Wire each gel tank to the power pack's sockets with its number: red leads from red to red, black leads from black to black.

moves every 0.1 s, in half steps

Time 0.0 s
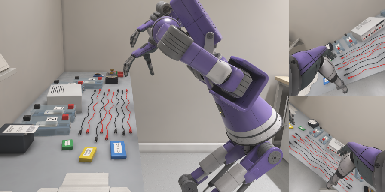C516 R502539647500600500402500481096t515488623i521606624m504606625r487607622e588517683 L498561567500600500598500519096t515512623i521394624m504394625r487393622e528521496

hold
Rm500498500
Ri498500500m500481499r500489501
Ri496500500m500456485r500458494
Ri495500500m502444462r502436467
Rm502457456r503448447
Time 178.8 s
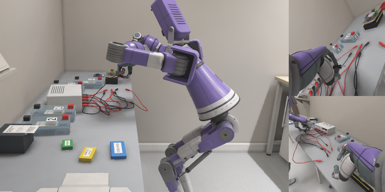C516 R477585779520591464413500451010t517529607i518565608m507544574r490540566e551565786 L469593682476597497588520457001t516465606i520445608m506455562r490457556e469545607

L452476407478512515500t501490495i501510494
L452474407478512515500t501491495i501509494
L452476404477512516500t501489495i500510494
L455478408477512516500t502488494m500500501
L453478406477512516500t503487493i502513492
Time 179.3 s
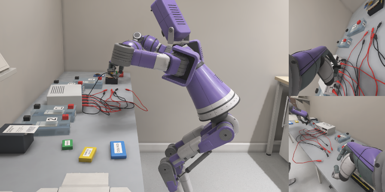C516 R477585779520591464413500451010t517529607i518565608m507544574r490540566e551565786 L456587657462591482579522443001t515465606i519444608m506454562r490457556e478543579

L452480404478512515500t503486493i503514491
L451480403478512515500
L454480403478514515500i502513491e580518415
L458482410480512516500
L461484418481510515500
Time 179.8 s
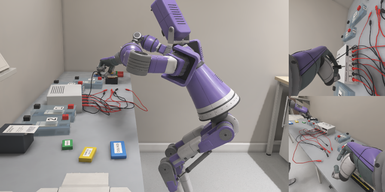C516 R477585779520591464413500451010t517529607i518565608m507544574r490540566e551565786 L444582634449581472570521431001t515465606i519445608m506454563r490457556e497548556

L469490432483510511500
L474490447487508509500
L484494470
hold
hold
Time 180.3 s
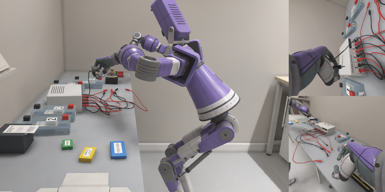C516 R477585779520591464413500451010t517529607i518565608m507544574r490540566e551565786 L439580623442575468565518426001t515465606i519445608m506454563r490457556e507553549

Lt503491495i502510493
L504502502t502494498i501507496m500500499
L515508512504502495500
L528518524511506488500
L540526538515510480500
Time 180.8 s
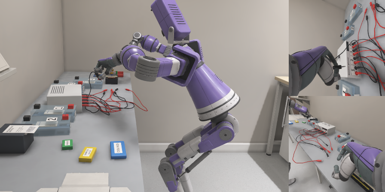C516 R477585779520591464413500451010t517529607i518565608m507544574r490540566e551565786 L442582625445578471564518425001t515466607i519445608m506454562r490457556e506553549

L546532544518512476500
L546538546519512475500
L541542547521512474500
L539546546521512474500
L537548545521512474500t501493496i502508495m500500501
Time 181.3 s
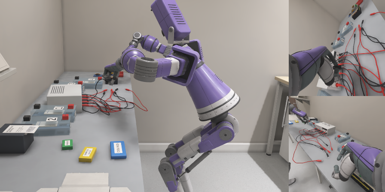C516 R477585779520591464413500451010t517529607i518565608m507544574r490540566e551565786 L455594639464593493560517422001t516466607i519445608m506454562r490457556e505554550

L536552543520512477500i502507496
L528552539519510478500i502508495e491506504
L520550533517510482500t501494497i501507496e490504507
L510540525513506487500t501493497
L505524514506504491500t501494497i500506496
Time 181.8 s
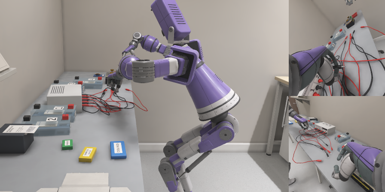C516 R477585779520591464413500451010t517529607i518565608m507544574r490540566e551565786 L461606649480598509556519420001t516466607i520445608m506454563r490457556e502556552

L502506503502502496500
L500500500
hold
B500501501
B499504507
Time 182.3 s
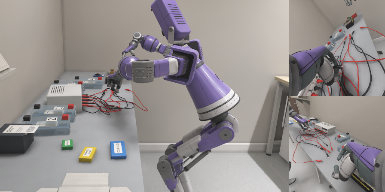C516 R477585779520591464413500451010t517529607i518565608m507544574r490540566e551565785 L461606648481598509556518419001t516466607i520445607m506454563r490457556e502556552

B498511518
B497518530
B495525542
B494530550
B493533556
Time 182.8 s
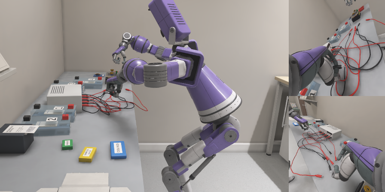C516 R460585752525591467421500439010t517529607i518565608m507544574r490540566e536565771 L463606620480598506567518428001t516466607i520445607m506454563r490457556e515556533

B493534557
B493532555
B494530552
B495525543
B496520533
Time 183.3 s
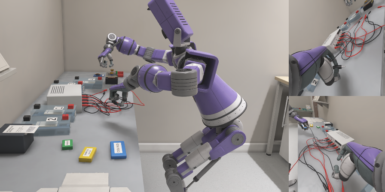C516 R446585715530591472432500426010t517529607i518565608m507544574r490540566e515565744 L471606586479598503578519440001t516466606i520444607m506454563r490457556e540556507

B498512520
B499505509
hold
hold
hold
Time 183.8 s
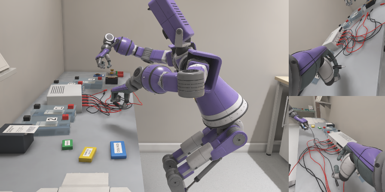C516 R444585708531591473435500424010t517529607i518565608m507544574r490540566e511565739 L473606579479598502580518443001t516466606i520445607m506454563r490457556e545556502

hold
hold
hold
L482488491495502503500
L461476481491504508500
L436464473485508513500
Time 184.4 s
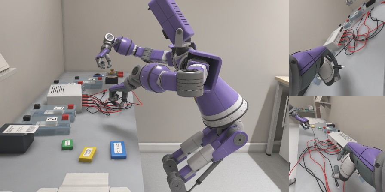C516 R444585707531591473435500424010t517529607i518565608m507544574r490540566e511565739 L469604577476597499579519442001t516466606i520445607m506454563r490457556e544555502

L419456470479510519500t501492496i501508495
L409456472476510521500t501491496i501509495
L402458477474510522500t501489495i501511494e450478519
L401462485475512524500t502488494i501512493e447478521
L400468491477512523500t503487494i501513492e445482525
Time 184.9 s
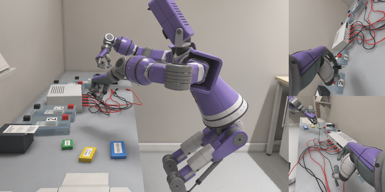C516 R443585707531591473435500424010t517529607i518565608m507544574r490540566e511565739 L448594571461591484571519432001t514465606i520445608m506454563r490457556e532550507

L397474497477510523500t503486493i503514491e439484531
L397480504476510521500e434488538
L394484511474512522500e433492543
L395488516475512524500e433496547
L396496522475510524500e434502552
